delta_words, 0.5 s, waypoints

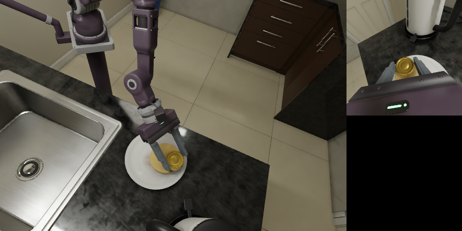R 81 549 213, 49 69 -54, -74 0 -68, 60. Camera 612, 11 82 56, 99 -14 0

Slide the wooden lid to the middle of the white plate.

R left 18 down 2 away 10 close 7
